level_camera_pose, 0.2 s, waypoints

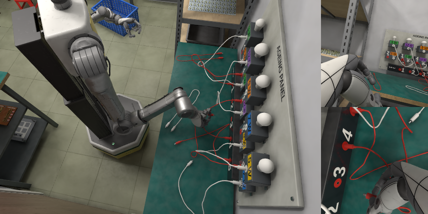R 244 972 433, 71 43 55, -2 80 -59, 0, tips 18 39 123, 19 60 124, 7 49 68, -12 47 60. L -173 929 982, 48 52 -71, -86 42 -27, 11, tips 17 -32 122, 18 -70 124, 7 -47 80, -11 -44 71. Base. Camera 1868, -2 90 45, 100 2 0
R561743358571543555498580441000t500500500i500500500m500500500r500500500 L457732495548552429414542473011t500500500i500500500m500500500r500500500 B500500500

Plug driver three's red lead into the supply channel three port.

R571743356574545551491581442000t503514494i503487493m500499500r500500501 Li500500499
